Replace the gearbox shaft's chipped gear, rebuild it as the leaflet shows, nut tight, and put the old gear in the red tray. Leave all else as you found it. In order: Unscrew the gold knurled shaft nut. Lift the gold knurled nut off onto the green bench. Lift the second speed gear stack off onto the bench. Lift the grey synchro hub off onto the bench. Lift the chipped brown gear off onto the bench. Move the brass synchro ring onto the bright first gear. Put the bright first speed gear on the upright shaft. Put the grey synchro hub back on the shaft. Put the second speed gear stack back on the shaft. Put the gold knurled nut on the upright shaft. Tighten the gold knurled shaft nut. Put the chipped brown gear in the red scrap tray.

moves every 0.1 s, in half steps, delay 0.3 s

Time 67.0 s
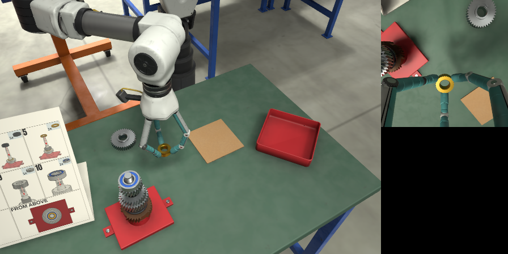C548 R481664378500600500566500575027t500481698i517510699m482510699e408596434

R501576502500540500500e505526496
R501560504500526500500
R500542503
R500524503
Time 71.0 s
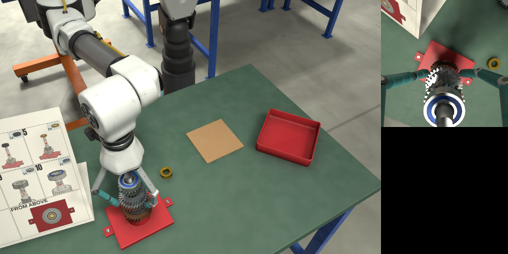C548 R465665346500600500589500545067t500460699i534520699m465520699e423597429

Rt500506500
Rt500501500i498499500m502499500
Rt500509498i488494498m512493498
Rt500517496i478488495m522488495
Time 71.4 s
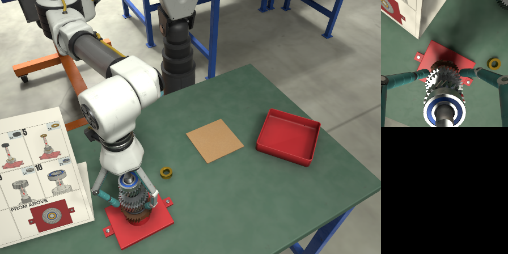C548 R465665346500600500589500545064t500462700i533519700m466519700e422597429

R501494504t500522494i472484492m528484492
R501484504t500521495
R502474506
R502464506498500501500
R502456506
R502460506
R504468505
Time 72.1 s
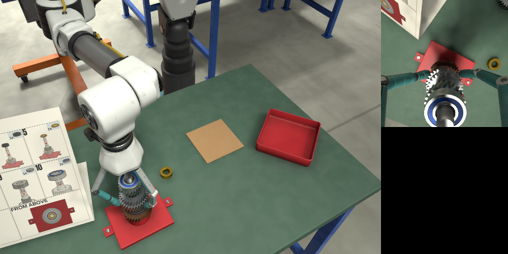C548 R464665346500600501589499545061t500464699i532519700m467519699e422597429

hold
hold
R502486506
hold
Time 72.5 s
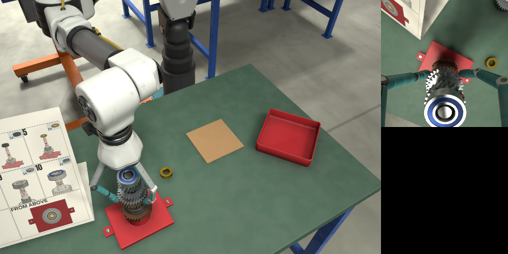C548 R464661346500600500589500545061t500464699i532519700m467519699e422595429

hold
hold
R502470506
R502448506
R502416506
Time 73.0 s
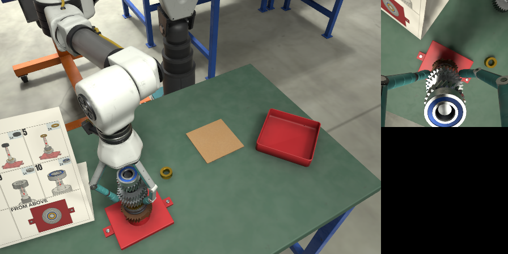C548 R465660346500600500589500545061t500464699i532518700m467519699e423595429

R502392506
R502376506
R506374508e558444500
R535388516
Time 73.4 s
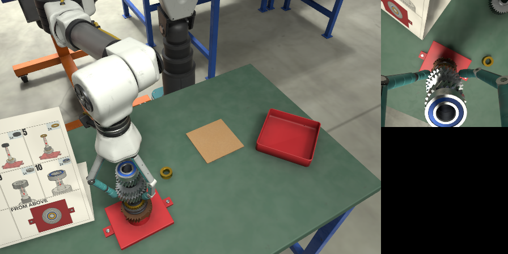C548 R465653346500600500589500545061t500464699i532518700m468519699e423593429

R570408525
R606438532
R628468538
R635498540e572498495
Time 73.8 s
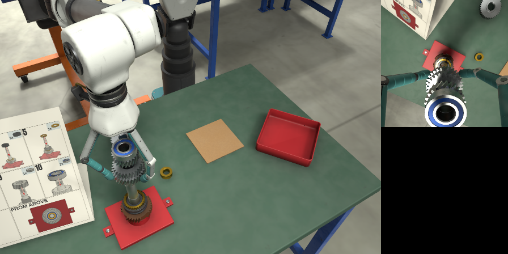C548 R467636346500600500589500545061t500464699i532518700m467519700e429585430

R633526542e564510494
R614560536e548526491
R594588531e531546488
R565614523e513556487
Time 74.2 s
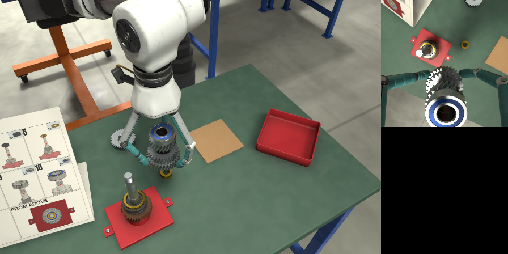C548 R486632351500600500589500545061t500464699i532519700m467519700e439582430

R541628517e500566487
R521636511e491570489
R509638508e490572490
R503636508e493572490
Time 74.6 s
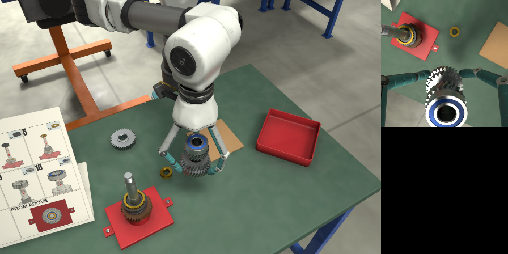C548 R501647355499600500589501545061t500464699i532519700m467520700e444587428

R501628504e498566494
R499610506e502556496
R501586504e506546498
R499558506e509534498
